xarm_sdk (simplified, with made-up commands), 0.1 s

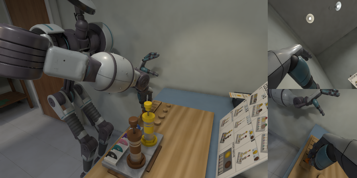R 537 -3 85, 0 0 -100, -1 100 0, 0, tips 21 49 153, 34 67 154, 9 68 154. L 477 313 249, 100 -1 -2, -2 9 -100, 119, tips 21 14 152, 30 -130 154, 6 -130 154. Base. Camera 876 -690 543, -47 79 -40, 87 49 -5
right.set_servo_cartesian([536.7, -2.7, 85.1, -180.0, -0.2, -179.3])
right.set_gripper_position(0)
right.move_thumb(21.2, 49.4, 152.8)
right.move_index(34.4, 66.5, 154.5)
right.move_middle(8.6, 67.6, 154.4)
left.set_servo_cartesian([477.3, 313.4, 248.8, -90.9, 5.0, -90.5])
left.set_gripper_position(850)
left.move_thumb(21.4, 13.6, 151.9)
left.move_index(29.9, -129.7, 153.6)
left.move_middle(5.8, -130.2, 154.5)
base.move(0.0, 0.0, 0.0)

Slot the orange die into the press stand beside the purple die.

right.set_servo_cartesian([540.7, -38.7, 106.7, -180.1, -0.4, -179.4])
right.move_thumb(24.1, 71.6, 143.8)
right.move_index(31.5, 55.4, 149.9)
right.move_middle(7.8, 57.3, 149.0)
left.set_servo_cartesian([477.0, 313.0, 248.9, -90.9, 5.0, -90.5])
left.move_thumb(21.4, 13.5, 151.9)
left.move_index(29.9, -129.6, 153.6)
left.move_middle(5.8, -130.1, 154.5)
